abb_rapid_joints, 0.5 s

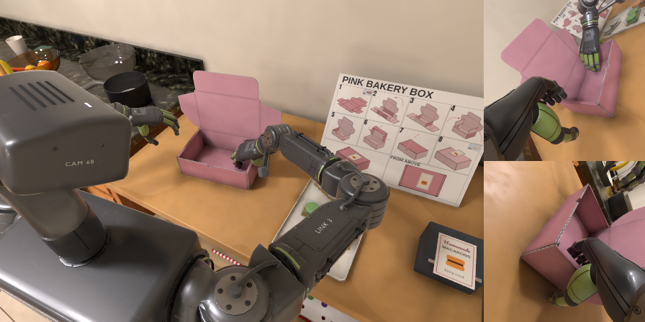R joints 83 29 -94 83 100 -45 -52, 546 -21 19, 30 1 -95, -7 100 -1, 71, tips 15 2 124, 19 88 125, 4 89 125, -13 84 122, -27 86 109. L joints 63 76 -59 116 93 -42 -15, 480 245 136, 29 -16 -94, -62 72 -31, 60, tips 15 -9 124, 21 -84 125, 4 -84 126, -13 -85 121, -28 -87 109. Torso joints 388. Base. Camera -79 -308 714, 64 33 -69, 40 -92 -7
T_ROB_R: MoveAbsJ [83.2,28.5,-93.6,83.0,100.1,-44.9,-51.9], vmax, fine, tool0;
T_ROB_R: g_MoveTo 71.0;
T_ROB_R: Set_thumb [14.7,2.4,124.1];
T_ROB_R: Set_index [18.5,88.3,125.2];
T_ROB_R: Set_middle [4.2,88.6,125.5];
T_ROB_R: Set_ring [-12.7,83.9,121.9];
T_ROB_R: Set_little [-27.1,85.7,109.2];
T_ROB_L: MoveAbsJ [63.4,76.1,-58.9,115.8,92.8,-42.2,-14.9], vmax, fine, tool0;
T_ROB_L: g_MoveTo 59.8;
T_ROB_L: Set_thumb [15.4,-9.5,124.4];
T_ROB_L: Set_index [21.2,-84.4,125.0];
T_ROB_L: Set_middle [3.6,-84.2,125.5];
T_ROB_L: Set_ring [-12.6,-84.7,121.2];
T_ROB_L: Set_little [-27.7,-87.1,109.4];
Set_torso [387.9];
Set_base [0.0,0.0,0.0];

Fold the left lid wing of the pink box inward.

T_ROB_R: MoveAbsJ [83.1,27.7,-94.7,82.4,99.1,-45.3,-51.3], vmax, fine, tool0;
T_ROB_R: g_MoveTo 70.8;
T_ROB_R: Set_thumb [14.6,2.7,124.4];
T_ROB_R: Set_index [20.8,88.4,125.7];
T_ROB_R: Set_middle [4.2,88.0,125.5];
T_ROB_R: Set_ring [-12.7,83.7,121.9];
T_ROB_R: Set_little [-27.2,85.7,109.2];
T_ROB_L: MoveAbsJ [62.0,76.6,-57.3,104.3,106.8,-44.3,0.0], vmax, fine, tool0;
T_ROB_L: Set_thumb [15.4,-9.6,124.4];
T_ROB_L: Set_index [21.1,-84.6,125.0];
T_ROB_L: Set_middle [3.7,-84.3,125.5];
T_ROB_L: Set_ring [-12.6,-84.9,121.2];
T_ROB_L: Set_little [-27.8,-87.0,109.5];
Set_base [0.0,-0.1,0.0];
